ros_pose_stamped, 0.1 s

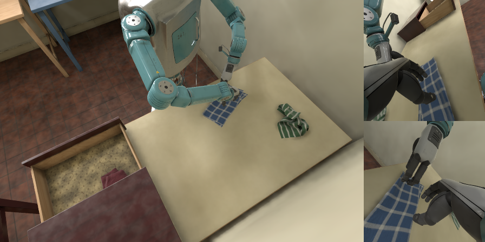R 459 -77 102, 0 0 -100, 24 97 0, 48, tips 15 15 124, 21 78 126, 4 78 126. L 381 5 101, 0 0 -100, -27 96 1, 48, tips 15 -15 124, 21 -79 126, 4 -78 126. Base. Camera 629 -681 1005, -30 36 -89, 81 59 -3
right_pose: {position: {x: 0.4595, y: -0.0772, z: 0.1021}, orientation: {x: -0.121, y: -0.993, z: 0.002, w: 0.001}}
right_gripper: {position: 0.0477}
right_thumb: {thumb_x: 0.0153, thumb_y: 0.0154, thumb_z: 0.1242}
right_index: {index_x: 0.0213, index_y: 0.0782, index_z: 0.1255}
right_middle: {middle_x: 0.0040, middle_y: 0.0781, middle_z: 0.1255}
left_pose: {position: {x: 0.3815, y: 0.0051, z: 0.1014}, orientation: {x: 0.135, y: -0.991, z: -0.003, w: 0.002}}
left_gripper: {position: 0.0478}
left_thumb: {thumb_x: 0.0149, thumb_y: -0.0155, thumb_z: 0.1245}
left_index: {index_x: 0.0215, index_y: -0.0786, index_z: 0.1257}
left_middle: {middle_x: 0.0039, middle_y: -0.0780, middle_z: 0.1258}
base: {forward: 0.0000, left: 0.0000, turn_left: 0.000}

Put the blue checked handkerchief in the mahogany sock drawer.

right_pose: {position: {x: 0.4664, y: -0.0517, z: 0.0881}, orientation: {x: -0.042, y: -0.999, z: 0.002, w: 0.001}}
right_gripper: {position: 0.0480}
right_thumb: {thumb_x: 0.0154, thumb_y: 0.0152, thumb_z: 0.1242}
right_index: {index_x: 0.0213, index_y: 0.0783, index_z: 0.1255}
right_middle: {middle_x: 0.0041, middle_y: 0.0782, middle_z: 0.1255}
left_pose: {position: {x: 0.3763, y: -0.0191, z: 0.0884}, orientation: {x: 0.066, y: -0.998, z: 0.001, w: 0.001}}
left_gripper: {position: 0.0480}
left_thumb: {thumb_x: 0.0151, thumb_y: -0.0152, thumb_z: 0.1245}
left_index: {index_x: 0.0214, index_y: -0.0787, index_z: 0.1257}
left_middle: {middle_x: 0.0039, middle_y: -0.0781, middle_z: 0.1258}
base: {forward: 0.0001, left: 0.0001, turn_left: 0.000}
